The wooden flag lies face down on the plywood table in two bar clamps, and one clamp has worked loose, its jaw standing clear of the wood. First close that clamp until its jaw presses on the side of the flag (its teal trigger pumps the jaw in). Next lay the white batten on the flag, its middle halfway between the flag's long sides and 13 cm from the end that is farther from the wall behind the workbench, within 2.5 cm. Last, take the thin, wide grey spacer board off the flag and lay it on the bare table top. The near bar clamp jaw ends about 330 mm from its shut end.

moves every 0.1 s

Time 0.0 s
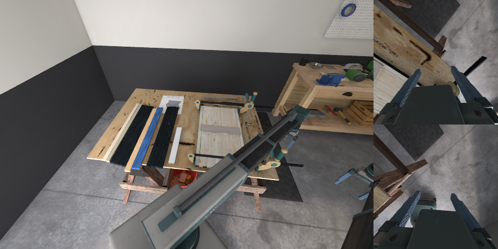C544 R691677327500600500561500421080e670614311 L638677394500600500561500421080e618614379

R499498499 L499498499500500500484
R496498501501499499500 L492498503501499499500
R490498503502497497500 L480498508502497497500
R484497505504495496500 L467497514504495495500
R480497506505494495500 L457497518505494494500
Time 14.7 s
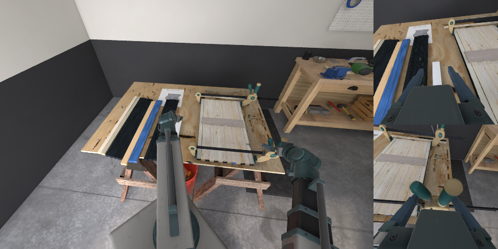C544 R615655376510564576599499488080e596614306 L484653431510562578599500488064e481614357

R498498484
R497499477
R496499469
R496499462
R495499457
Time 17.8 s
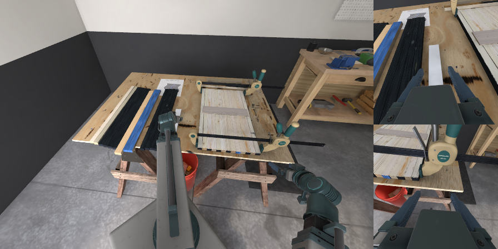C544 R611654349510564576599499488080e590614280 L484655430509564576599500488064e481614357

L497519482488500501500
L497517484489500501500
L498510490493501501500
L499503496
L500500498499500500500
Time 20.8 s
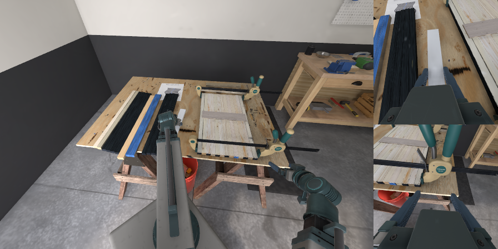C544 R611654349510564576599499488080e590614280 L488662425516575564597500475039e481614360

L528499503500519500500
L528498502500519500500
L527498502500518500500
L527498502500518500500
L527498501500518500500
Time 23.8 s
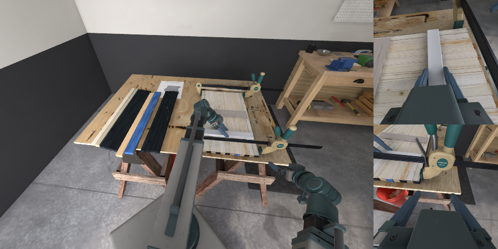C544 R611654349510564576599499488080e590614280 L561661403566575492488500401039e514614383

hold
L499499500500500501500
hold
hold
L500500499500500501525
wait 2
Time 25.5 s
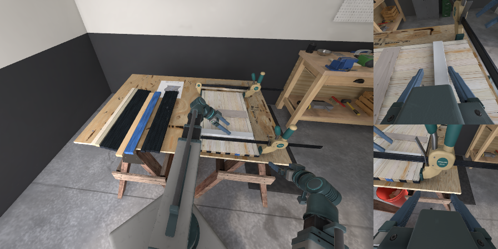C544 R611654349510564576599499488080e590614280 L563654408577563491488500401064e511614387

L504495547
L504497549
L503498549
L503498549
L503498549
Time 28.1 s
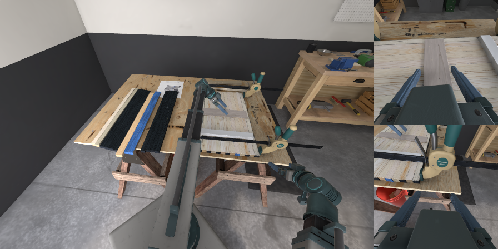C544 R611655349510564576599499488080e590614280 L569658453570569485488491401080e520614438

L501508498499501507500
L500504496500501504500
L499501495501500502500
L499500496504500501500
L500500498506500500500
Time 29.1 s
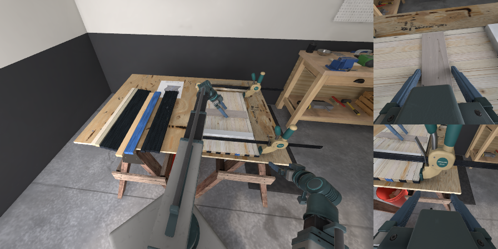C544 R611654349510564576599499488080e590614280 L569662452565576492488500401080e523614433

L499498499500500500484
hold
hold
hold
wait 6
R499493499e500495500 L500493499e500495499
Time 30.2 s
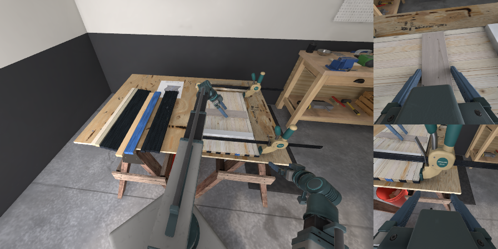C544 R611654349510564576599499488080e590614280 L569662452565576492488500401077e523614433

R499486499e500487500 L500485499e500487499
R500481499e500482500 L500480498e500482499
R500482499e501484500 L500481498e500484499
R500489499e500490500 L500488499e500490499
hold
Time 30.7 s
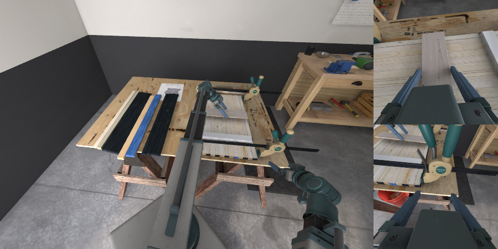C544 R611655349510564576599499488080e590614280 L569662452565576492488500401077e523614433

hold
hold
hold
L492498499501495500500
L484498500501490500500
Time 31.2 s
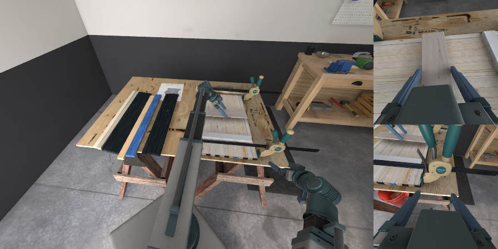C544 R611655349510564576599499488080e590614280 L567662452565576495493500400077e522614431

R499498498 L477497500500486500500
L474498501500483500500
L472498501500482500500
L471498502501482500500
L471498502501481500500
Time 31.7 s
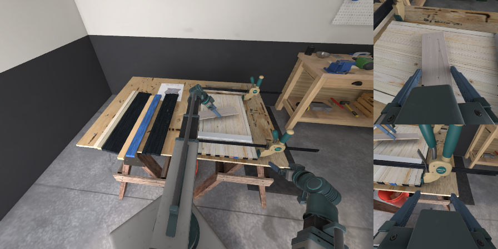C544 R611655349510564576599499488080e590614280 L554662454564576514521500402077e511614420

L471498501500481500500
L471498501500481500500
L471498501500482500500
L470498501500482500500
L470498501500481501500
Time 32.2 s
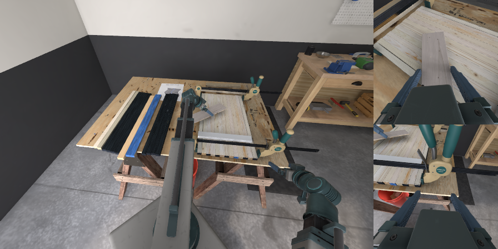C544 R611654349510564576599499488080e590614280 L537662455554576536556500417077e502614408

L469499501501481501500
L469498501501481501500
L469498501500481500500
L470498500500482500500
L469498500500482500500
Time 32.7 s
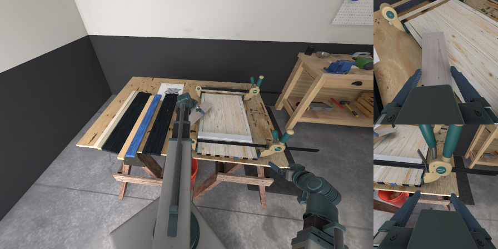C544 R611654349510564576599499488080e590614280 L520662456538576553581500442077e496614398

L469498500500481500500
L469498500500481500500
L470498500500482501500
L469498500500481501500
L470498499500482500500
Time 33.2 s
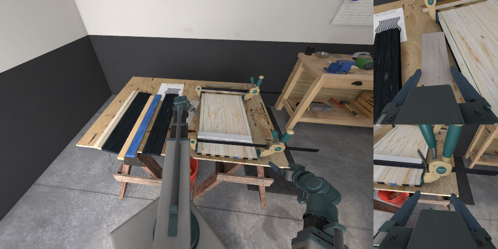C544 R611654349510564576599499488080e590614280 L505662457519576562595501470077e493614392

L474498499500485500500
L480498499500488500500
L489498499500493500500
hold
hold
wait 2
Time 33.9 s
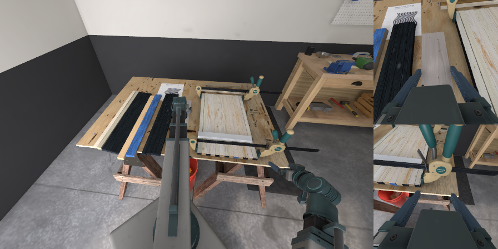C544 R611654349510564576599499488080e590614280 L497662457508576565599500488077e491614391

hold
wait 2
R500501499 L500501499
R500508499e501509500 L500507499e501509500
R500516499e501517500 L500516499e501517500
R500522499e501521501 L500521499e501521501
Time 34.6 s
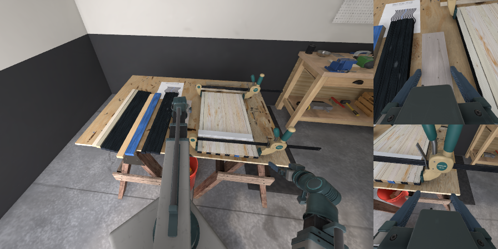C544 R611655349510564576599499488080e590613280 L497662457508576565599500488077e491613391

R500522499e501523500 L500522499e501523500
R500518499e500520500 L500518499e501520499
R500510499e500511500 L500509499e501511500
hold
hold
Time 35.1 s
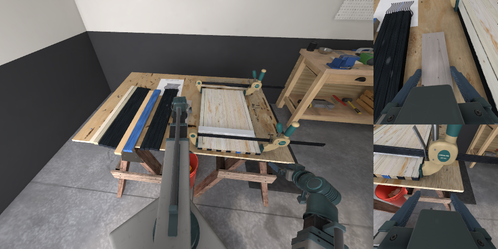C544 R611655349510564576599499488080e590614280 L497662457508576565599500488077e491614391

hold
hold
L500499499500500500510
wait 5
L500498499
hold
hold
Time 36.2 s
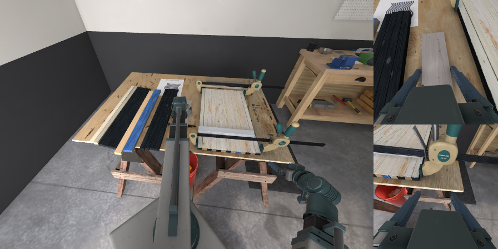C544 R611655349510564576599499488080e590614280 L497662457508576565599500488080e491614391

R500498499
R500494499e500495500 L500493499e500495499
R500486499e501487500 L500485499e500487499
R500478499e500481499 L500477498e500481499
R500472498e500478498 L500472498e500478497
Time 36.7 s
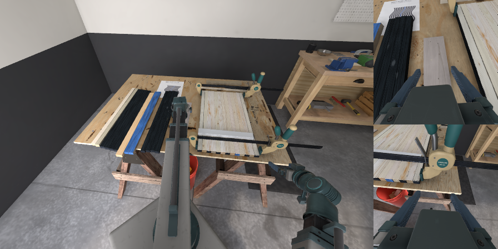C544 R611654349510564576599499488080e590614280 L497662457508576565599500488080e491614391

R500470498e500478497 L500470499e500478497
R500471499e500478498 L500470499e500478498
R500473499e500478500 L500472499e500478499
R500473499e500478500 L500472499e500478500
R500476499e501478501 L500475499e500478502
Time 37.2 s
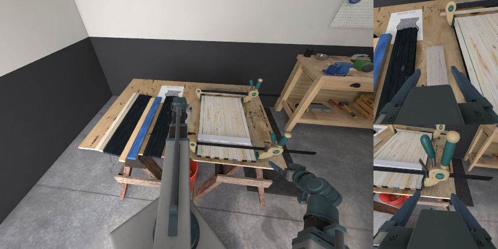C544 R611654349510562577599499488080e590616279 L497661457508575566599500488080e491616390

R500483499e501481503 L500482499e501481504
hold
hold
L500499499
hold
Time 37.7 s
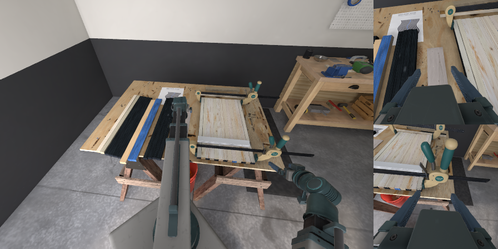C544 R611655349510564576599499488080e590614280 L497662457508576565599500488080e492614391

R500498499
hold
hold
hold
hold
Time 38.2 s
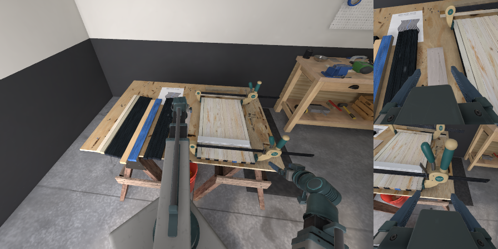C544 R611654349510564576599499488080e590614280 L497662457508576565599500488080e492614391

done
